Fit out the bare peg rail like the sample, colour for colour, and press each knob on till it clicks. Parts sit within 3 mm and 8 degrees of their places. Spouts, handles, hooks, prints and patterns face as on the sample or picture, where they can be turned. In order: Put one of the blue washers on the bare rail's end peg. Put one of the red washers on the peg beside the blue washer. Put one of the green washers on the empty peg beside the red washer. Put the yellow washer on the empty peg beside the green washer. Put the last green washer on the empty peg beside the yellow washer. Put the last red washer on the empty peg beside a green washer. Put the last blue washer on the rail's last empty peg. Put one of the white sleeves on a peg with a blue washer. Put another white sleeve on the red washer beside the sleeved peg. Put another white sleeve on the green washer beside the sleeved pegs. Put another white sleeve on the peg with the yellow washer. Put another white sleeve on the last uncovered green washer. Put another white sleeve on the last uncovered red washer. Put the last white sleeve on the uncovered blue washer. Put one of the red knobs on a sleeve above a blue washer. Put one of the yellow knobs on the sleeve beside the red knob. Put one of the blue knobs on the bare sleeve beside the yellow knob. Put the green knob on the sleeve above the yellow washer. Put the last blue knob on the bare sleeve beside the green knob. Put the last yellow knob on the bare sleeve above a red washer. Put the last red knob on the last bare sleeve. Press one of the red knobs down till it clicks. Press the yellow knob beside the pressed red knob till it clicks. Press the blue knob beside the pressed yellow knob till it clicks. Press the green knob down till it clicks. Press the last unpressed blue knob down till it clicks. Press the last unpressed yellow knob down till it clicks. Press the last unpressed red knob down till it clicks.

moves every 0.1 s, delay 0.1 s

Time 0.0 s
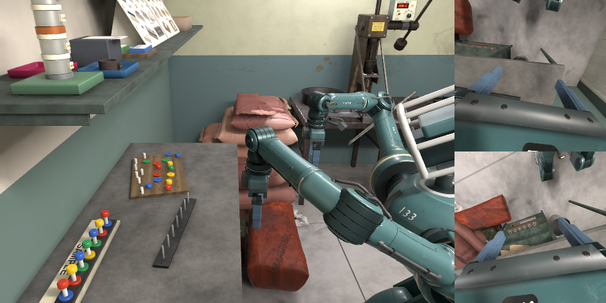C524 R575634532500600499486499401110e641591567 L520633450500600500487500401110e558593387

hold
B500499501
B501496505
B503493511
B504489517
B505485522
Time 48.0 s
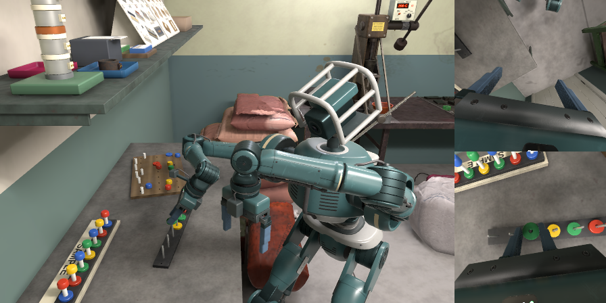C524 R452669495443582502503500600033e465632566 L510633423500600500570500429110e583593415

R500504500
R500507501
R499508501
R499508501
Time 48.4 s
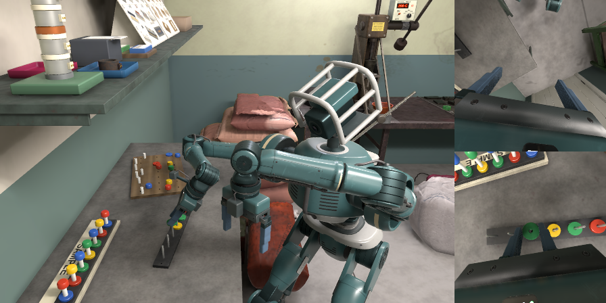C524 R452671495443582502503500600033e465633567 L510633423500600500570500429110e583593415

R500509500
R500510500
R500514500
R500518500
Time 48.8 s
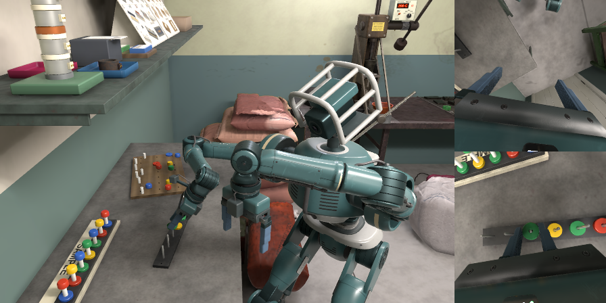C524 R452675495443582502503500600033e465634567 L510633423500600500570500429110e583593415

R500521500
R500520500
R500515500
R500510500
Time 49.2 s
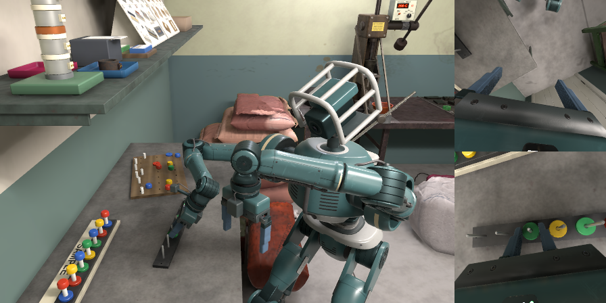C524 R452683495443582502503500600033e465638567 L510633423500600500570500429110e583593415

R500505500
hold
hold
R500505500501500499512
hold
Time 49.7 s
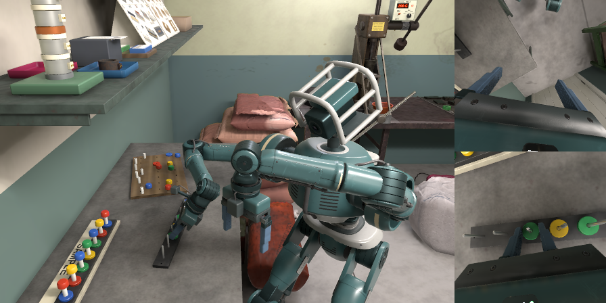C524 R452685495442581501503500600033e465638567 L511633423500600500570500429110e583593415

R499498500500500499500
R499488500
R499473500
R499463503
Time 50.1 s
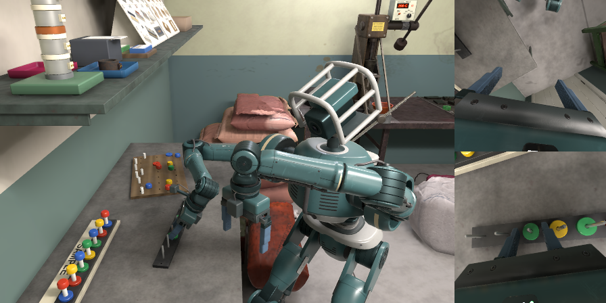C524 R452684495443582502503500600045e465638567 L510634423500600500570500429110e583594415

R495464516500502499500
R491471531500505498500
R488485542500506497500
R486496549500507497500
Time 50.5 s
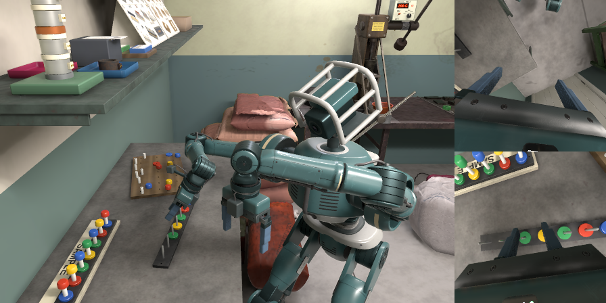C524 R449668504445583504507500600045e467634573 L510633423500600500570500429110e583593415

R485502552500507497500
R485502553500507498500
R485502552500507498500
R485502552500508497500
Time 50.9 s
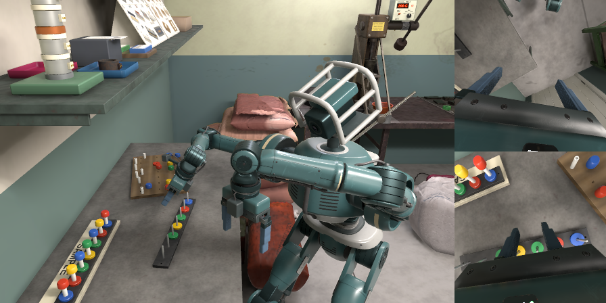C524 R442669527449585509517500599045e476634593 L510633423500600500570500429110e583593415

R485502552500508497500
R485502552500507497500
R485502553499507497500e528504526
R486502552499507497500e526506522
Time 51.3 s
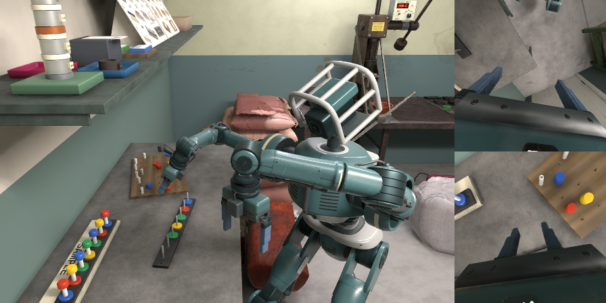C524 R436669546453587513527499596045e489634607 L510633423500600500570500429110e583593415

R486502552500507498500e524504518
R485502552500507498500e523503513
R485502552499508498500e519502511
R485502552499508497500e516503509
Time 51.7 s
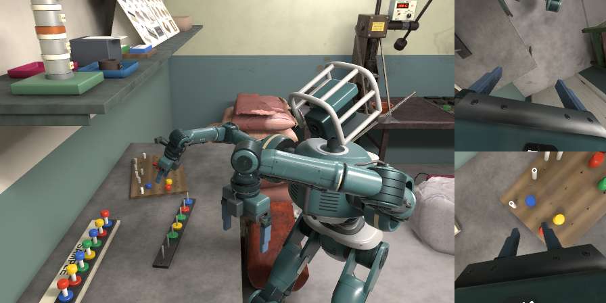C524 R429670571459589517538500593045e500636615 L510633423500600500570500429110e583594415

R486502551499507497500
R486502551499507498500
R485501551499507498500
R486501551499507498500
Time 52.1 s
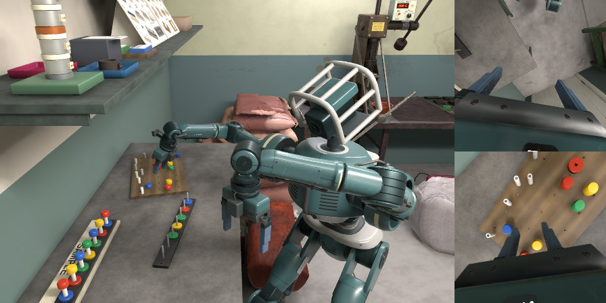C524 R423671591464591519547500588045e505637619 L510633423500600500570500429110e583593415

R486502551499507498500e498501499
R486502551499507498500e494502497
R485502550499507498500e490500495
R485501550499507498500e486497493
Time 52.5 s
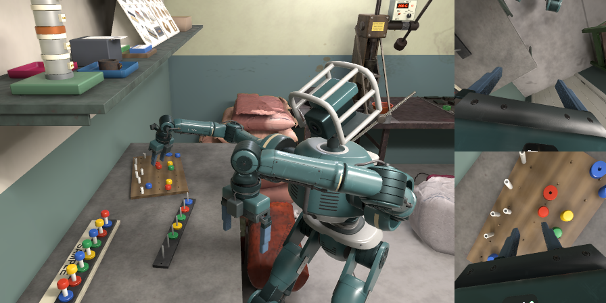C524 R417672613469593521556500583045e505637618 L510633423500600500570500429110e583594415

R486502547499507498500e483497490
R488503541500506498500e482498489
R491506527500504499500
R495509513
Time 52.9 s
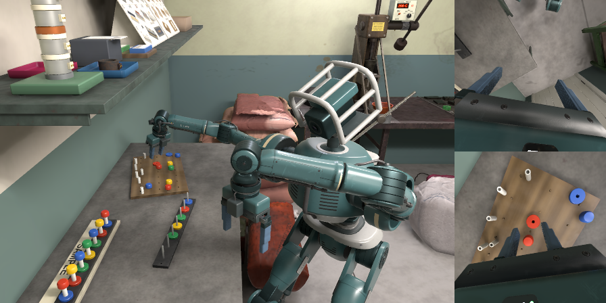C524 R411673635475594522564499577045e498636614 L510633423500600500570500429110e583593415

R498507504
hold
hold
hold
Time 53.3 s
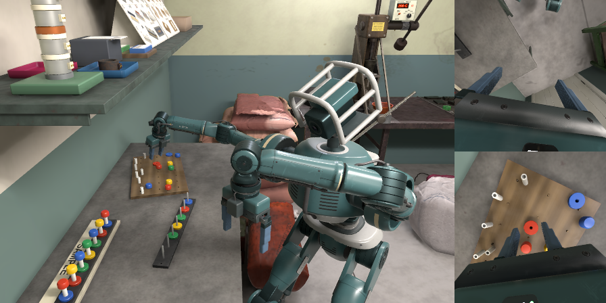C524 R410676637475594522565499576045e497636613 L510633423500600500570500429110e583593415

R500504499500501501500
R500509498
R500515499500500501500
R499518499
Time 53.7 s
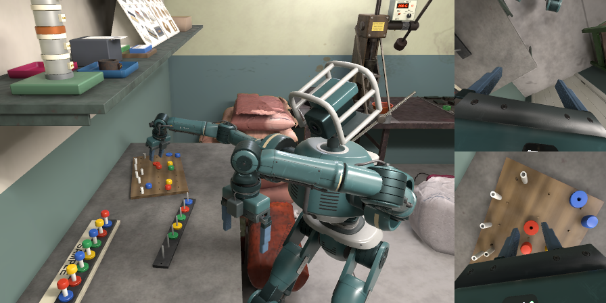C524 R410678637474594522565500576045e497636614 L510633423500600500570500429110e583593415

R500516500
R500511500
hold
R500501500
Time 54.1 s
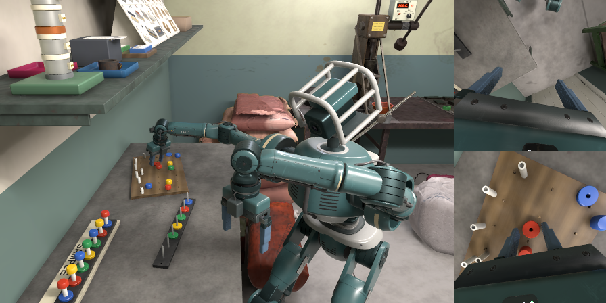C524 R410684637474594523565500576045e498636614 L510633423500600500570500429110e583593415

hold
R500500500500500500484
hold
hold
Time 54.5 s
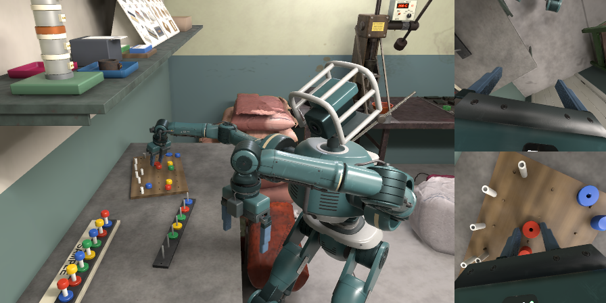C524 R410684637474594522565500576036e498636614 L510633423500600500570500429110e583593415

hold
R500496500
R500490500
R501481494
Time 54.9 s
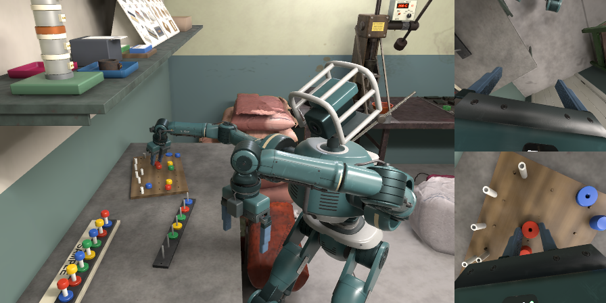C524 R410683637474594522565500576035e498636614 L510633423500600500570500429110e583593415

R504473485500499500500
R507474472500497500500e507500503
R510484458500496500500e510503505
R512494449500496500500e508503505
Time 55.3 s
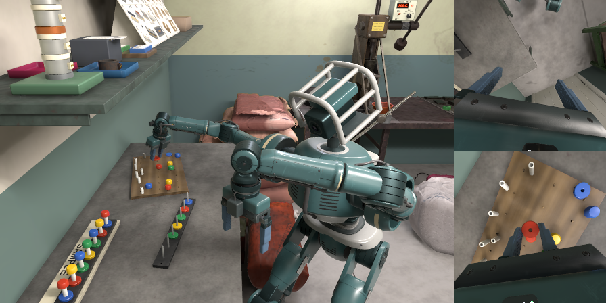C524 R412673628473594522563500578035e500636615 L510633423500600500570500429110e583593415

R513498447500496500500e507502504
R513499446499495500500e504501502
R514500446499495499500e500499500
R513500446500495499500e495500497
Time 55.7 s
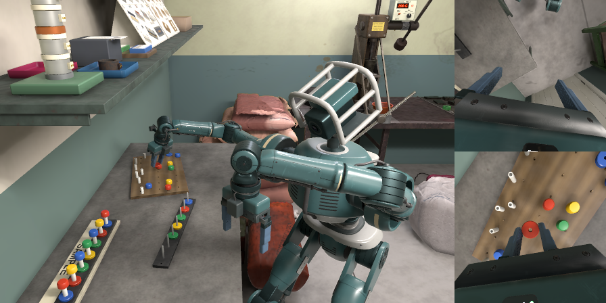C524 R418672605471594520558500582035e503637617 L510633423500600500570500429110e583594415

R513499445500495500500
R513498445499495500500
R513498446499495500500
R513499446500495499500
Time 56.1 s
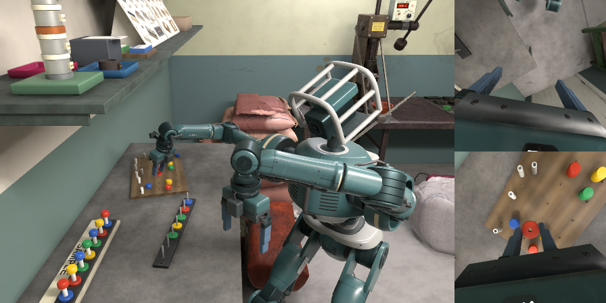C524 R424671582470594518551500586035e500636616 L510633423500600500570500429110e583594415

R513499446500496499500
R513499446500496500500
R513499446499495500500
R513499446499495500500
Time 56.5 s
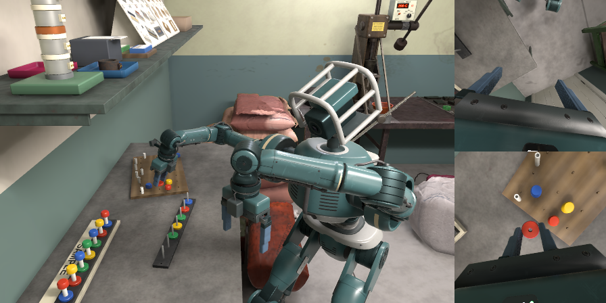C524 R430671559469594516546500589035e492635610 L510633423500600500570500429110e583594415

R513498446500495500500
R513498446500495500500
R513499447500495500500e475497467
R513499447500495500500e476495465
